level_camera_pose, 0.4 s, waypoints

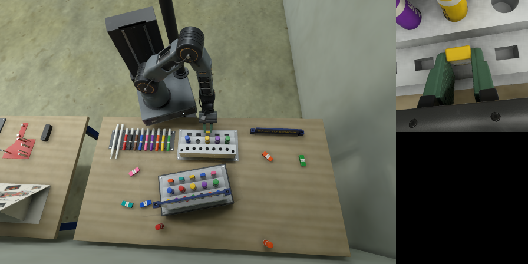R -9 1020 424, -2 67 -74, -100 0 3, 23. Base. Camera 1934, -6 92 38, 100 6 0
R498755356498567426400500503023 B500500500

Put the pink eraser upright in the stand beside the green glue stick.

R498755356498567426400500503034
